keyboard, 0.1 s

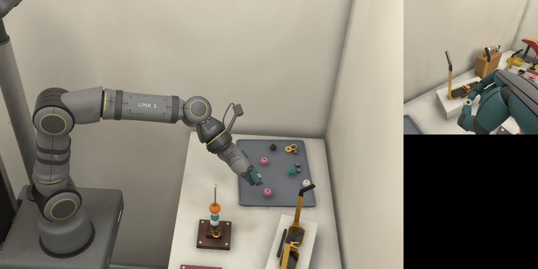R 132 862 857, 59 80 10, 24 -6 -97, 5, tips 14 26 91, 15 49 92, 6 37 53. Base. Camera 1824, 0 65 76, 100 0 0

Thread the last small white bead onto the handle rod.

> a16 r14 s9 q1 x5
